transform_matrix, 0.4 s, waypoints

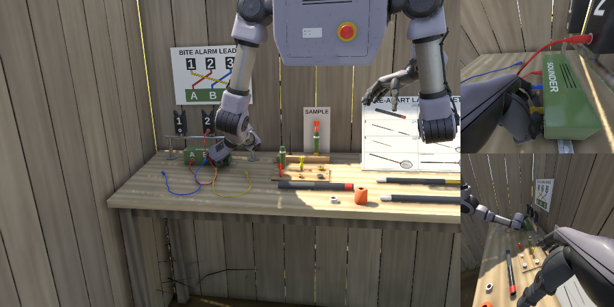R 297 -123 304, -41 32 -85, 52 85 7, 96, tips 15 -12 123, 26 105 124, 5 106 125, -16 106 122, -40 102 103. L 339 513 21, 47 16 -87, 46 -88 9, 0, tips 13 -36 107, 22 -58 109, 5 -44 69, -11 -41 61, -27 -39 55. Base. Camera -1261 -185 696, 87 35 -34, 35 -93 -6
right matrix: -0.753 0.515 -0.410 0.297 0.410 0.854 0.321 -0.123 0.515 0.073 -0.854 0.304; gripper: 0.096; thumb: 0.015 -0.012 0.123; index: 0.026 0.105 0.124; middle: 0.005 0.106 0.125; ring: -0.016 0.106 0.122; little: -0.040 0.102 0.103
left matrix: 0.753 0.464 0.467 0.339 0.446 -0.881 0.156 0.513 0.484 0.091 -0.871 0.021; gripper: 0.000; thumb: 0.013 -0.036 0.107; index: 0.022 -0.058 0.109; middle: 0.005 -0.044 0.069; ring: -0.011 -0.041 0.061; little: -0.027 -0.039 0.055
base: 0.000 0.000 0.000

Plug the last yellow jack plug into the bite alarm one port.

right matrix: -0.753 0.515 -0.410 0.298 0.410 0.854 0.321 -0.123 0.515 0.073 -0.854 0.304
left matrix: 0.779 0.390 0.490 0.327 0.383 -0.916 0.121 0.512 0.496 0.093 -0.863 0.037; gripper: 0.010; thumb: 0.015 -0.029 0.108; index: 0.023 -0.064 0.110; middle: 0.005 -0.044 0.075; ring: -0.012 -0.040 0.065; little: -0.027 -0.038 0.059
